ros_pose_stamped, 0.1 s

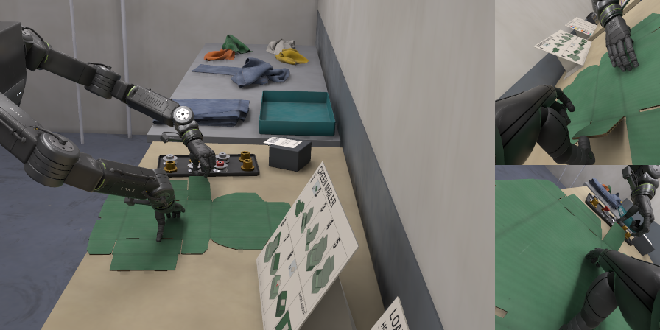R 515 -75 -3, 2 2 -100, 14 99 2, 81, tips 12 -32 88, 17 110 90, 3 112 90, -11 111 88, -26 106 69. L 608 156 60, 14 -23 -96, -48 84 -27, 27, tips 14 -13 90, 13 -68 92, 5 -37 62, -8 -34 56, -17 -33 50. Base. Camera 677 -1642 787, 4 93 -36, 100 -3 2
right_pose: {position: {x: 0.5148, y: -0.0746, z: -0.0034}, orientation: {x: 0.071, y: 0.997, z: 0.010, w: 0.007}}
right_gripper: {position: 0.0806}
right_thumb: {thumb_x: 0.0125, thumb_y: -0.0317, thumb_z: 0.0881}
right_index: {index_x: 0.0173, index_y: 0.1098, index_z: 0.0900}
right_middle: {middle_x: 0.0031, middle_y: 0.1125, middle_z: 0.0899}
right_ring: {ring_x: -0.0107, ring_y: 0.1112, ring_z: 0.0878}
right_little: {little_x: -0.0260, little_y: 0.1057, little_z: 0.0692}
left_pose: {position: {x: 0.6080, y: 0.1555, z: 0.0604}, orientation: {x: -0.255, y: 0.957, z: -0.132, w: 0.036}}
left_gripper: {position: 0.0272}
left_thumb: {thumb_x: 0.0136, thumb_y: -0.0127, thumb_z: 0.0899}
left_index: {index_x: 0.0132, index_y: -0.0681, index_z: 0.0918}
left_middle: {middle_x: 0.0051, middle_y: -0.0369, middle_z: 0.0624}
left_ring: {ring_x: -0.0082, ring_y: -0.0343, ring_z: 0.0556}
left_little: {little_x: -0.0173, little_y: -0.0328, little_z: 0.0501}
base: {forward: 0.0000, left: 0.0000, turn_left: 0.000}

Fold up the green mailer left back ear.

right_pose: {position: {x: 0.5132, y: -0.0754, z: -0.0162}, orientation: {x: 0.070, y: 0.998, z: 0.002, w: 0.001}}
right_thumb: {thumb_x: 0.0124, thumb_y: -0.0297, thumb_z: 0.0911}
right_index: {index_x: 0.0178, index_y: 0.1092, index_z: 0.0905}
right_middle: {middle_x: 0.0031, middle_y: 0.1030, middle_z: 0.0969}
right_ring: {ring_x: -0.0106, ring_y: 0.1106, ring_z: 0.0876}
right_little: {little_x: -0.0257, little_y: 0.1058, little_z: 0.0691}
left_pose: {position: {x: 0.6094, y: 0.1521, z: 0.0594}, orientation: {x: -0.255, y: 0.957, z: -0.135, w: 0.034}}
left_gripper: {position: 0.0265}
left_thumb: {thumb_x: 0.0141, thumb_y: -0.0124, thumb_z: 0.0897}
left_middle: {middle_x: 0.0051, middle_y: -0.0369, middle_z: 0.0617}
left_ring: {ring_x: -0.0083, ring_y: -0.0344, ring_z: 0.0556}
left_little: {little_x: -0.0171, little_y: -0.0328, little_z: 0.0502}
base: {forward: 0.0000, left: -0.0002, turn_left: 0.000}
